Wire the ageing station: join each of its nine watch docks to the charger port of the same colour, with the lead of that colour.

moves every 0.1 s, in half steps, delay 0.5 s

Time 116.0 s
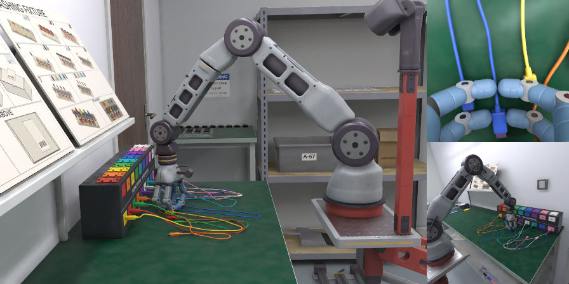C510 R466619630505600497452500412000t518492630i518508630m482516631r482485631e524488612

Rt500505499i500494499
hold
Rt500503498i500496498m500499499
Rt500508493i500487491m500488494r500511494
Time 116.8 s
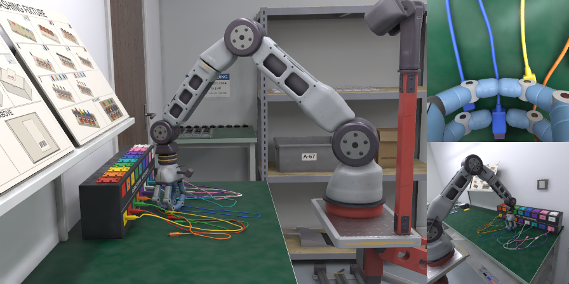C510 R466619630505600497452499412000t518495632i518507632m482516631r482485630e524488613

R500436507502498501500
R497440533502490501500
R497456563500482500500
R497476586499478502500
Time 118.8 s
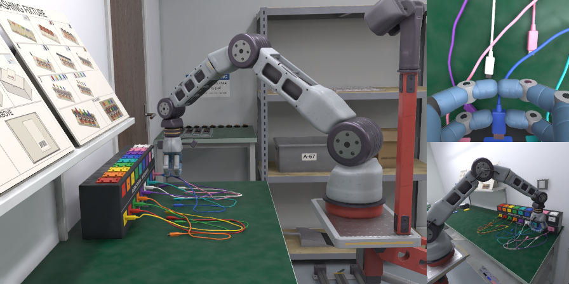C510 R464608689500600499495499400000t519493630i518507630m482515630r482486631e530497640

hold
R488500499503496500500t500501499
R476500499
R470502500
R474506501500498500500
R479508501
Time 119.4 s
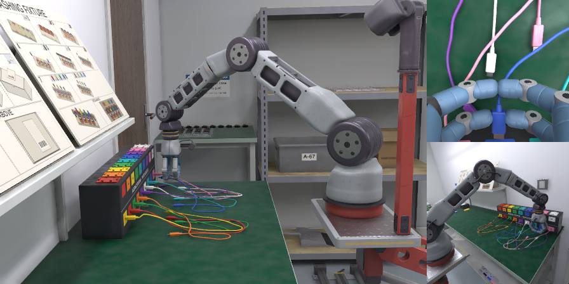C510 R463609689500600499495499400000t519494630i518507630m482515630r482486631e528499641

R484508501
R490504500
R493496500
R494494501
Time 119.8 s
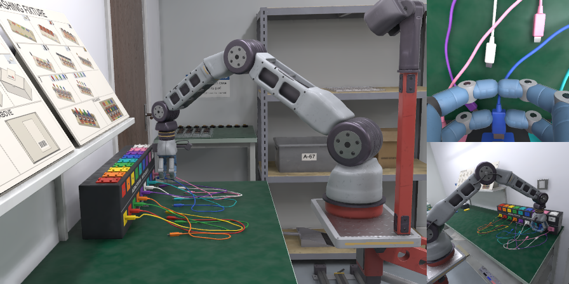C510 R459609689500600500497500400000t519494630i518507630m482515630r482486631e526502641

R496494499
hold
hold
Rt500508495i500488493m500487494r500513493
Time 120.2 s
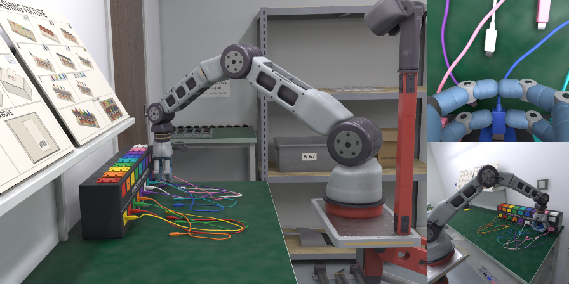C510 R455611690500600500498500400000t519494630i518507630m482515630r482486631e524505641

Rt500515489i500478484m500478486r500522485
Rt500518486i500474479m500474481r500527480
R496500499
R493500500t500517487r500526481
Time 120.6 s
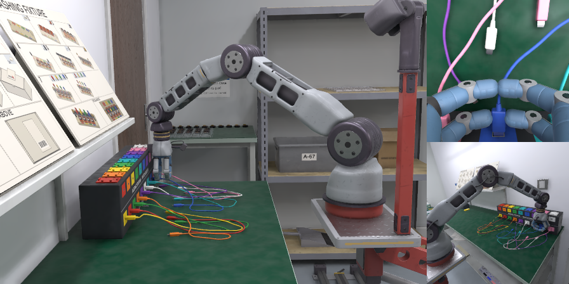C510 R455610690500600500498500400000t519494630i518507630m482515630r482486631e524504641

R487498500
R483498499t500518487
R481500498i500474479
R481500498i500473479
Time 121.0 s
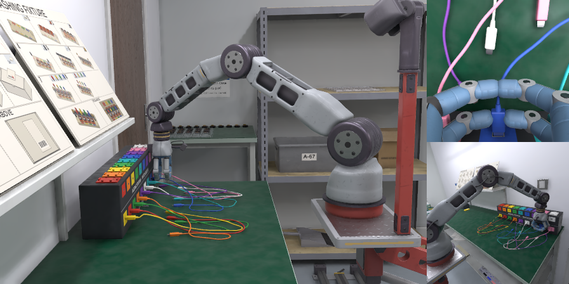C510 R455610690500600500498500400000t519496629i518506629m482513630r482487630e524505641

R481500498
R483500499
hold
hold
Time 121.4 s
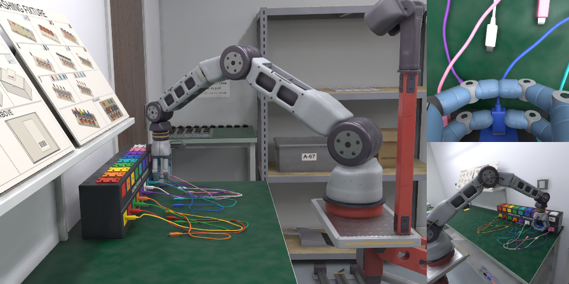C510 R454610690501600500498500400000t519496629i518506629m482514630r482487630e523506641

R493498500t500515488i500476481m500476483r500524483
R498498499t500503495i500490492m500487492r500513492
R500498500t500489500i500507499m500501499r500499499
Rt500484503i500514501m500506501r500494501
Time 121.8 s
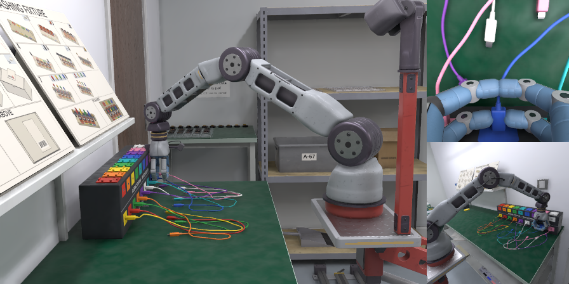C510 R452610690501600500498500400000t519496630i518506630m482514630r482487630e522507641

R498500499t500487503i500515502m500508501r500493501
Rt500493500r500494501
Rm500502500r500497500
R500498500i500501500r500499500
R507486500r500501500
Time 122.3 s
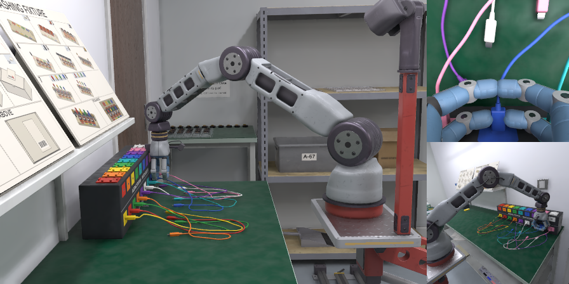C510 R453610690500600500498500400000t519493629i518506628m482514630r482486630e523506641

R518474503500502500500
R534470511500506500500
R548474519500510500500
R567482531500518500500
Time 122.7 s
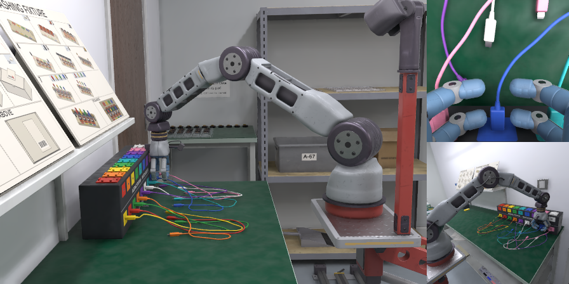C510 R453610690500600500498500400024t519480631i518520630m482521631r482479631e523506641

R578490539500526500500
R577496541500528500500
R571498536498524499500
R557500531498518499500
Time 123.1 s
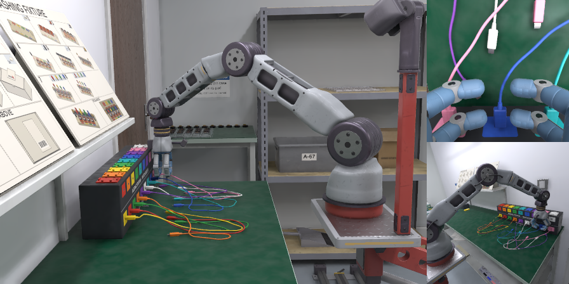C510 R456605691500600501496501400025t519480630i518520630m482520630r482480631e526502641

R545500524500512500500
R526500512
hold
hold
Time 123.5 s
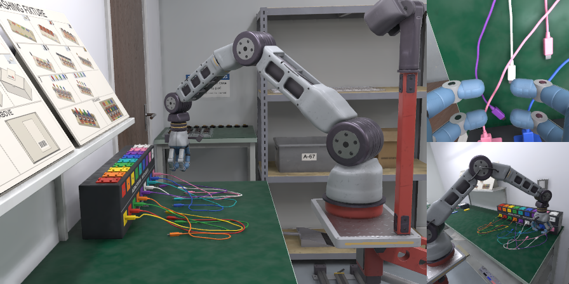C510 R472603698500600501480501402025t519480630i518520630m482520630r482480631e535494644

hold
R494520501500502500500t500502500i500499500m500498500r500502500
R490538503500504500500t499500500m500499500r500501500
R490552503500506500500t500504498i500493497m500493497r500507497
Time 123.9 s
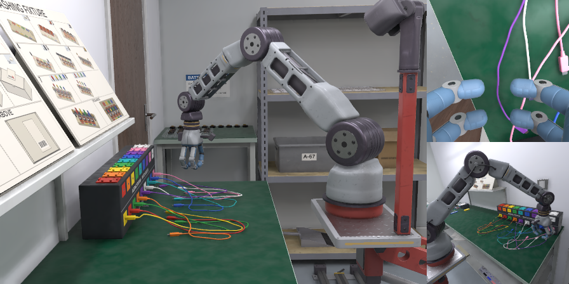C510 R482602703500600500470500404025t519480630i518520630m482520630r482480631e540491646

R494554501500506500500t500501500i500499500m500499500r500501500
R496552499500504500500i500499500m500498500r500502499
R498542499t500506498i500492497m500492497r500509496
R500530500t500500501i500500501m500500501r500500501
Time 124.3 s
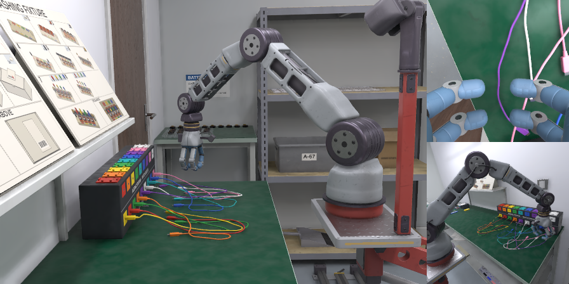C510 R481605703500600500470500405023t519481630i518520630m482520630r482481631e539492646

R500520500t500501500i500499500m500499500r500501500
R500512500t500506497i500491496m500491496r500508496
R500508500t500502500i500498501m500498501r500502501
Rt500503502i500498503m500498503r500502503
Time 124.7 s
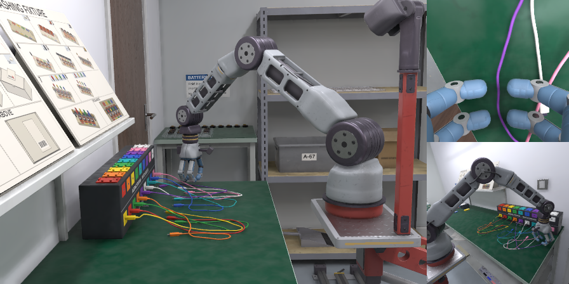C510 R480616703500600500466500406019t519482630i518517630m482516630r482484629e536498649

Rt500502502i500499503m500499503r500501503
Rt500503502i500497502m500497502r500503502
Rt500504501i500496501m500496501r500504501
Rt500504500i500496500m500495500r500505500
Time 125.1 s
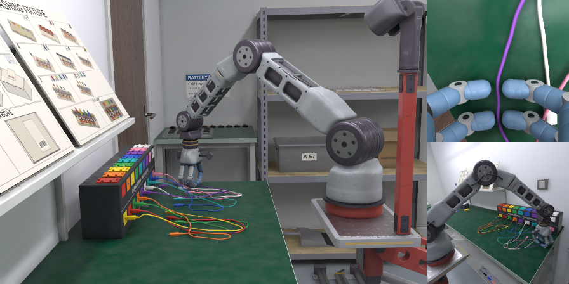C510 R480620703500600500466500406006t519488628i518510627m482509627r482491627e534501650

Rt500504500i500495500m500495500r500505500
Rt500504500i500495500m500494499r500506499
R503506500t500505500i500494500r500506499
R514504501498498499500t500502498i500496497m500496497r500504497
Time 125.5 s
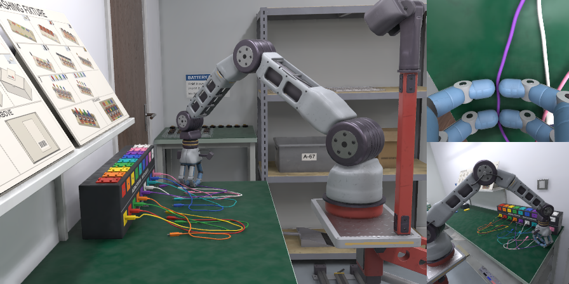C510 R480620703500600500466500406002t519490630i518508630m482508631r482493631e534501650

R530500503498494499500t500510493i500485490m500484489r500515489
R551498506500488500500t500516487i500475480m500475480r500525480
R561494509501482498500t500520483i500471474m500470474r500529474
R574496511501478498500i500472475
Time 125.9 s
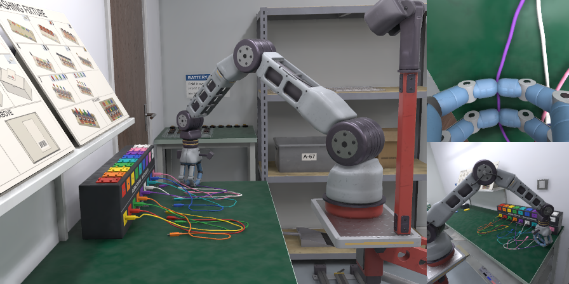C510 R480619703499600500466500406000t519493632i518506632m482507632r482494632e534501650

R584500511500476500500t500519484m500471475r500529475
R583500510500476500500
R572500507500478500500
R558500506500486500500
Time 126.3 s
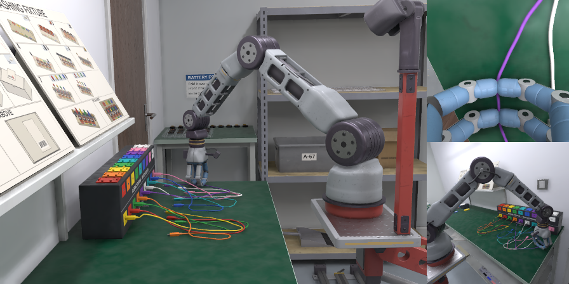C510 R487619704500600500473500404000t519494631i518506632m482507632r482494632e537498651

R542500507500494500500i500472476r500528475
R522500504t500511490i500481484m500480484r500519484
R509498502t500496496i500500494m500499494r500500494
Rt500485501i500514499m500513499r500485499
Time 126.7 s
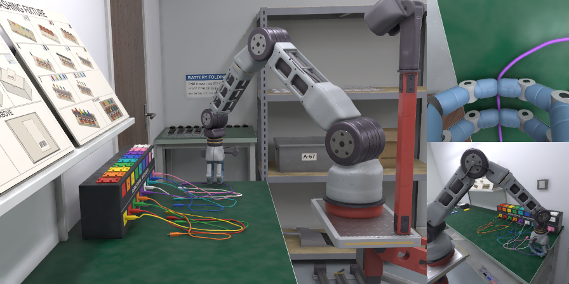C510 R504619706500600500490500401000t519494631i518506631m482507632r482494632e546492652

Rt500484502i500518501m500516500r500483500
Rt500488502m500515502r500485502
Rt500496500i500507501m500507501r500494501
Rt500500499i500501500m500502500
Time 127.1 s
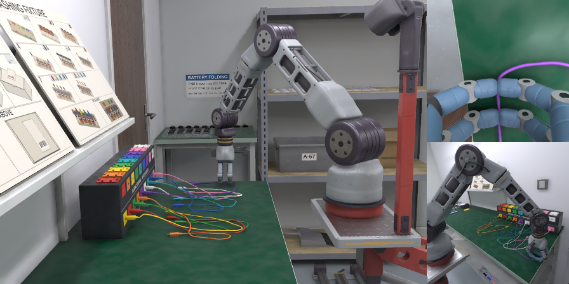C510 R512619707499600500494500400000t519493631i518506631m482507632r482494631e551489653

hold
R500496500
R500478500
R498456499
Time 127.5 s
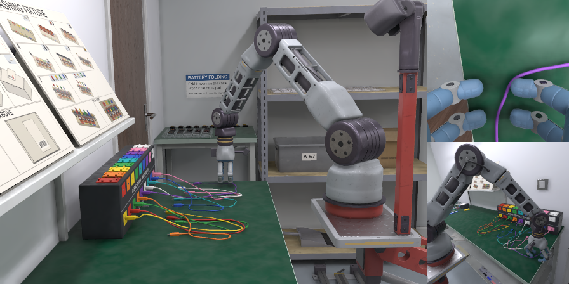C510 R512619707500600500494500400029t519477632i518522631m482522631r482478631e551489653

R489436494500502500500
R474430488500504500500
R445440476500508500500
R419462464500510500500
R404484455498512499500
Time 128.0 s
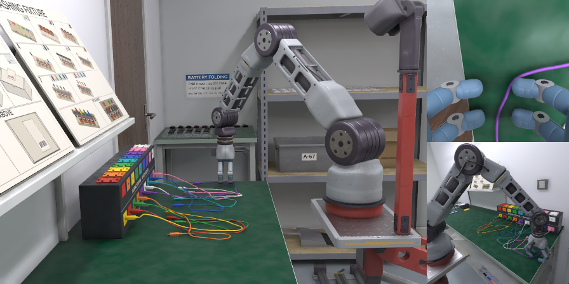C510 R512617707500600500494500400028t519478631i518522631m482522631r482478631e552488652

R401494455498512499500
R407500460500512500500
R419500464500510500500
R435500470499506502500
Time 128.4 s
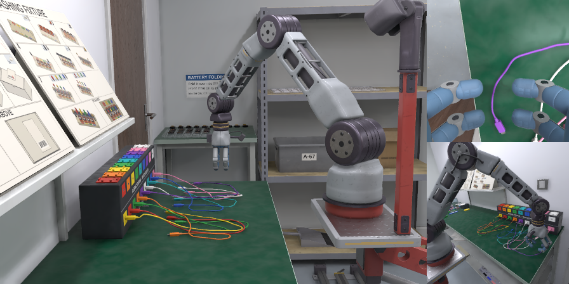C510 R506603704500600500491500400028t519478631i518522631m482522631r482478631e553482646

R451500478499504502500
R474500488
hold
hold
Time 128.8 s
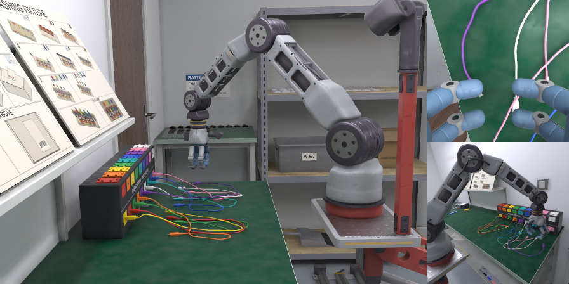C510 R486601695501600500482500402028t519478631i518522631m482522631r482478631e543486641

hold
R498508486t500503500i500498500m500498500r500502500
R496518472500498500500t500501500i500499500m500499500r500501500
R495530461500496500500t500505498i500493497m500493497r500507497
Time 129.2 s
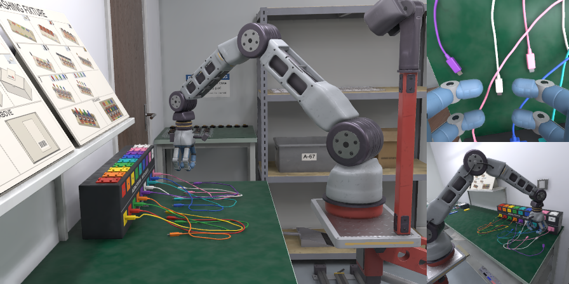C510 R475601690501600500479500402028t519478631i518522631m482522631r482478631e537489639

R495538461500496500500t500501500i500499500m500499500r500502500
R496548472t500501499i500497499m500497499r500503499
R498552486500498500500t500505498i500492497m500492497r500508497
R499546494t500499500i500500501m500500501r500501500
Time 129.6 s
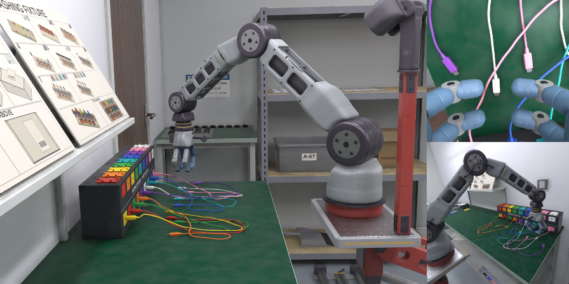C510 R474602688500600500479500402026t519479631i518521631m482522631r482478631e537489639

R502536501t500499502r500498502
R504520518t500498502
R506506535
R509502542
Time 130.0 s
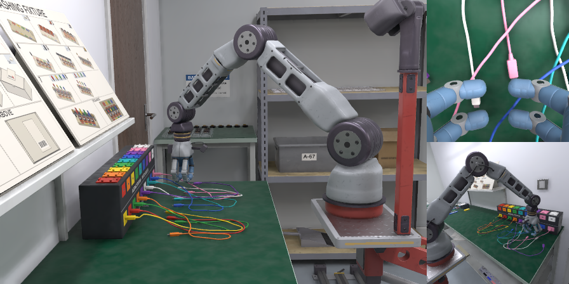C510 R473611682500600500481500402020t519482630i518518629m482518629r482482630e534490637

R509502542r500499500
R506504525
R504508508
R503508500
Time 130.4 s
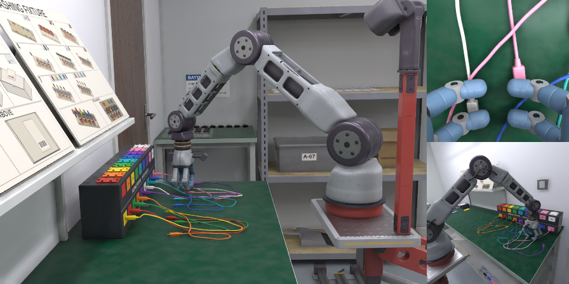C510 R474617684500600500482500402020t519482631i518518631m482518630r482483631e531494639

hold
hold
hold
hold
